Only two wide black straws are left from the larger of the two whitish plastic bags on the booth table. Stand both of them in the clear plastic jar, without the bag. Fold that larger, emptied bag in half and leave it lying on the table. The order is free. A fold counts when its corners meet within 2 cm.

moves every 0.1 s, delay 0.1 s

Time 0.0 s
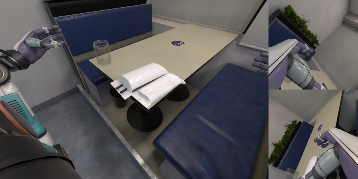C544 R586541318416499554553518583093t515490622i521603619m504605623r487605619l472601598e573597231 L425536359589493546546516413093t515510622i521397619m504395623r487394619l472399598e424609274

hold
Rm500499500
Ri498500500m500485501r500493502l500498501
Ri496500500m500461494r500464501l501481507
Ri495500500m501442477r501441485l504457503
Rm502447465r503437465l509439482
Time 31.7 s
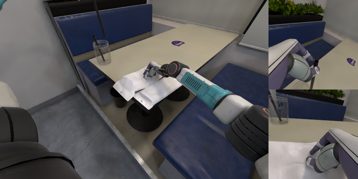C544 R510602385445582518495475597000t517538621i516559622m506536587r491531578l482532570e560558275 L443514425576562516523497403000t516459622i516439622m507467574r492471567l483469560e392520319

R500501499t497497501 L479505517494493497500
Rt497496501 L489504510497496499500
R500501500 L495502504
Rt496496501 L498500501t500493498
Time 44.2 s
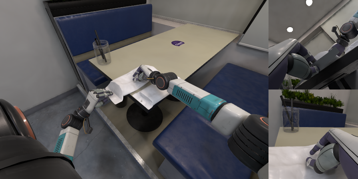C544 R495601379438573527498463593000t516536622i516559622m506536587r491531578l482532570e562563272 L463606349575521563484598487000t515459624i521445621m504449625r488453620l472444607e432612240

R501503499t495493502 L500500500t500497498i500505499l500505499
R500503500 Li500505498l500504499
Lt500495498i500501499
Lt502481491i499508497m501507496
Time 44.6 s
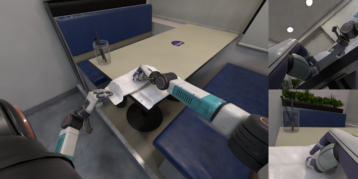C543 R495601379437573527497463593000t515537622i516559622m506536587r491531578l482532570e562563272 L463606349575521563484598487000t515460623i522447620m504450624r488453620l472449606e433612240

Lt504468483i498515494m501511494
Rt495493501 Lt506462476i498520491m501514492
hold
hold
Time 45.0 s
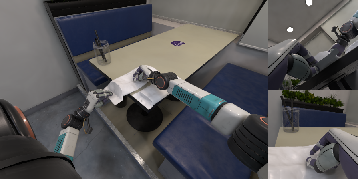C543 R495601379437573527497463593000t515536622i516559622m506536587r491531578l482532570e562563272 L463606349575521563484598487000t515459623i521447621m505450624r488453620l472450606e433612240

hold
hold
Rt494494502
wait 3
Rt495494501
hold
L500500500
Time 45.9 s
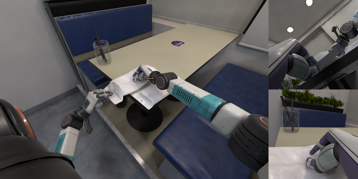C543 R495601379437573527497463593000t515536622i516559622m506536587r491531578l482532570e562563272 L463606349575521563484598487000t515459623i521447621m505450624r488453620l472450606e432612240

hold
L500500500
R500504500
R501504500
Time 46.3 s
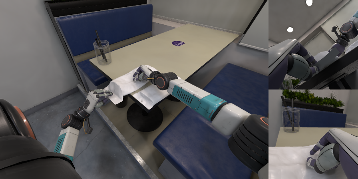C543 R495601379438573528498463593000t515537622i516559622m506536587r491531578l482532570e562563272 L463606349575521563484598487000t515459623i521447621m505450624r488453620l472450606e432612240

hold
L500499500
L500494500499500501500
L500488500498500502500
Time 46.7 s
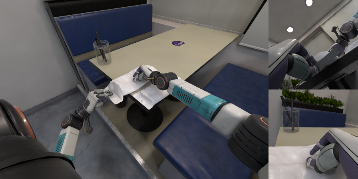C543 R495601379438573528498463593000t515537622i516559622m506536587r491531578l482532570e562563272 L463605349575521563484598487000t515459623i521447621m505450624r488453620l472450606e433612240

L501483501496500505500
L501480502494500507500e475491495
L502477503492500508500e466488497
L504475505491500510500e455483502
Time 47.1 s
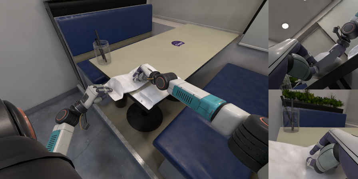C543 R495601379438573528498463593000t515537622i516559622m506536587r491531578l482532570e562563272 L464597350572534560474594478000t515459623i521447621m505450624r488453620l472450606e422608238

L507472507491500511500e443475510
L509471508491499511500e434465520
L510473509490499511500e431455530
L511477510491499510500e434445540
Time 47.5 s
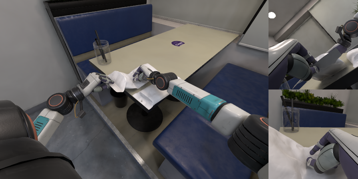C543 R495601379438573528498463593000t515537622i516559622m506536587r491531578l482532570e562563272 L467587352565552555460585467000t515459623i521447621m505450624r488453620l472450606e402598244

L511479511492500509500e441436546
L511483509493500507500e459443543
Rt496492502 L511486507495500505500
L510488507495500505500
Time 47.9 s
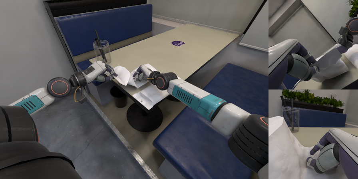C544 R495601379437573527498463593000t515537622i516559622m506536587r491531578l482532570e562563272 L472579356557567548449574457000t515459623i521447621m505450624r488453620l472450606e377572264

R500503499 L508488508495499506500
L512487511493500508500
L516484516491500510500
L519484519490499511500
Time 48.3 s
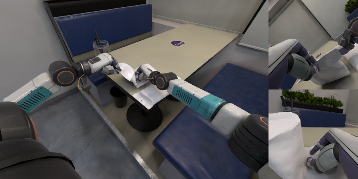C543 R495601379437573527498463593000t515537622i516559622m506536587r491531578l482532570e562563272 L477573361548578540440563450000t515459623i521447621m505450624r488453620l472450606e381575278

L521486519490499512500
L520489518491500511500
L518492516492500510500
L516494513493500508500e502455537
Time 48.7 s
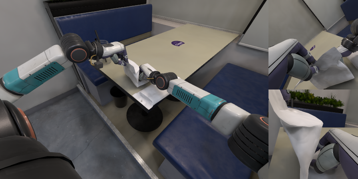C543 R495601379438573527497463593000t515536622i516559622m506536587r491531578l482532570e562563272 L484569367535588530432547443000t515459623i521446621m505450624r488453620l472450606e383565297

L512496510495500505500e502459526
L506498506497500503500e502475514
Le501491505
hold
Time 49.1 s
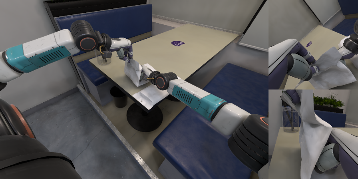C543 R495601379438573528498463593000t515536622i516559622m506536587r491531578l482532570e562563272 L488568371528593524429537440000t515459622i521446621m505450624r488453620l472450606e385548309

hold
hold
R501501500
R503498500 L501501500
R506494500 L501501501
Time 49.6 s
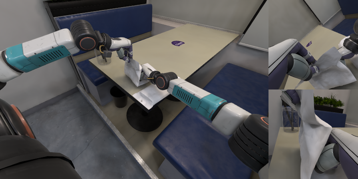C544 R495601379438573527497463593000t515536622i516559622m506536587r491531578l482532570e562563272 L488568371529593524429538440000t515459622i521446621m505450624r488453620l472450606e385548309

R509491499t496494501 L501501501499500501500
R514489496500500499500t498497500 L501501501
R519488491500499498500t502503499 L501501501
R524489487500498497500t504506499 L501501501499500501500
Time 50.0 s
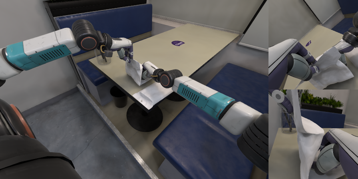C544 R500597378439574527497463593003t511530623i516559622m506536587r491531578l482532570e566561271 L489568371528593523429536440000t515458622i521446621m505450624r488453620l472450606e385546310

R527489485500497496500t503504499i499502500e528487488 L502500501
R532487486499495492500t502498499i499506501 L502500501499500501500
R536485488498493488500t501493499i499509501 L501500501
R539484492497490484500t501491500i499509501 L501499501500500501500
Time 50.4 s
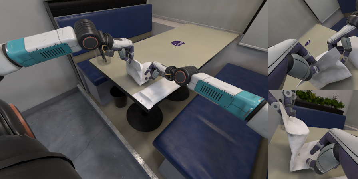C544 R515592371447582522486466593004t515531622i516564623m506536587r491531578l482532570e580554265 L489569372526594522428534439000t515458622i521446621m505450624r488453620l472450606e385542312

R539484495497487480500 L502500501499500501500
R535488498497486478500 L502500502499500501500
R530494500497487477500t500499500 L501500502499500501500
R525498502497487477500 L501501501499500501500
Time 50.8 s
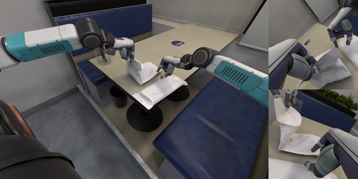C544 R530588369468594511462477590013t515525622i515570623m506536587r491531578l482532570e582547266 L490569373525595521428533439000t515458622i521446621m505450624r488453620l472450606e386538313

R523499502497487478500 L501500501
R517500501497490483500 L501499500500500501500
R511500501498494488500 L501500500
R506500501499497494500
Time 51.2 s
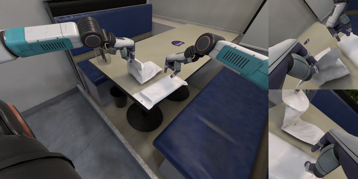C544 R540588370496600503443495582013t515525622i515570623m506536587r491531578l482532570e577539271 L491569373524595520427531439000t515458622i521446621m505450624r488453620l472450606e387532314

hold
hold
L500499499
hold
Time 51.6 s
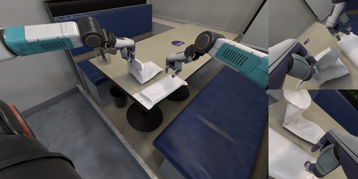C544 R541588370498600502442497581013t515525622i515570623m506536587r491531578l482532570e576538271 L491569373524595520427531439000t515458622i521446621m505450624r488453620l472450606e387532314

Ri500501500
Rt514504501i500512500m500502503r500500501
Rt539524494i501538494m498523527r499505514l499502506
Rt550544479i504557480m497572535r494546539l491520526
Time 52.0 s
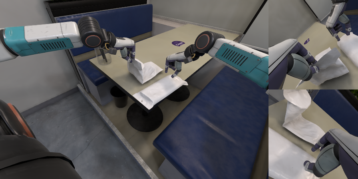C543 R541588370498600503442497581015t522527623i515576623m506537588r491531579l482532571e576538272 L491569373524595520427531439000t515458622i521446621m505450624r488453620l472450606e387532315

R501500499t538559463i507556470m496599514r492585531l481556530
Rt505561455i509534477m500590486r493597504l479578509
Rt491541468i508514488r497568482l485565491
R500500500t487521484m502519485l495539480
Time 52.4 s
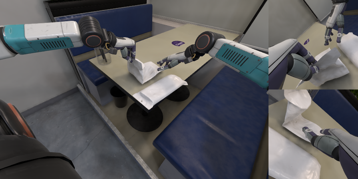C544 R541588370498600503442497582031t568591583i523636597m503638608r483619611l462595600e576538271 L491569373524595520427531439000t515458622i521446621m505450624r488453620l472450606e387530315

Ri503502497m501507493r500509492l500512490
R499499500t496502500i501503497m500503497r499506494l500506494
Ri501502498m500502498l500503496
Ri500501498r499504495
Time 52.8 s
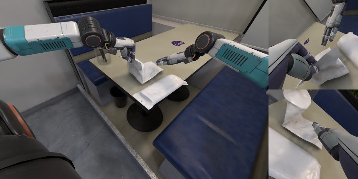C544 R541588370498600503442497582026t557603574i526639593m504649597r483638596l460618583e576538271 L491569373524595520427531439000t515458622i521446621m505450624r488453620l472450606e387532314

hold
R500500499r500502498l500501499
R500504501502500498500r500501500
R499510505503501497500
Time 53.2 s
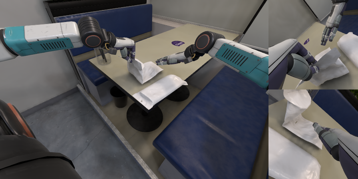C544 R541588370498600503442496582026t556604575i527640593m504650597r482641592l460620581e576538271 L491569373524595520427531439000t515458622i521446621m505450624r488453620l472450606e387532314

R499516508504503495500e495502503
R499521510505504493500e493502504
R500522511506503493500r500501499e492505504
R499522510505503494500r501500500
